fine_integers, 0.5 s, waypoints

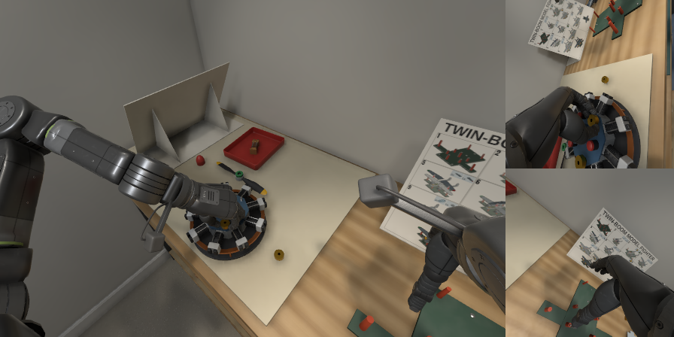R 527 -231 1074, 0 0 -100, 100 0 0, 96, tips 15 -12 123, 21 106 124, 4 106 125, -13 107 122, -28 104 102. L 442 119 941, 16 18 -97, -70 71 2, 18, tips 16 -28 124, 24 -61 126, 7 -62 126, -9 -40 66, -21 -39 59. Base. Camera 282 -162 1398, 51 53 -68, 67 -74 -8
52716,-23135,107418,-22199,-22202,1,9600,1494,-1203,12307,2111,10564,12424,395,10633,12532,-1254,10668,12163,-2815,10436,10223,44212,11947,94103,-11007,27064,1657,1778,1552,-2849,12443,2389,-6052,12622,655,-6203,12567,-949,-4029,6583,-2137,-3915,5925,0,0,0

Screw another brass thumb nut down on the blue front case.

52742,-23145,107377,-22203,-22199,13,9600,1492,-1200,12307,2113,10562,12425,393,10631,12533,-1256,10666,12164,-2816,10434,10224,44255,12033,94075,1349,29176,1219,184,1527,-3999,12140,2229,-5315,12332,562,-5495,12351,-996,-4029,6144,-2049,-3966,5511,-5,2,4
